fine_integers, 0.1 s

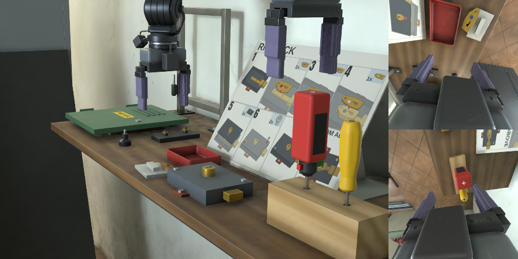R 447 -230 267, 0 0 -100, 100 4 0, 94. L 457 254 133, 0 0 -100, -100 -1 0, 94. Base. Camera -102 -873 367, 48 85 -23, 87 -49 1
44690,-22986,26677,-21717,-22669,-4,9400,45732,25447,13262,-22352,22064,-11,9400,0,0,0

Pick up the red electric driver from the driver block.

44962,-22907,26479,-21715,-22670,-5,9400,45738,25424,13253,-22352,22062,-16,9400,-5,14,-1
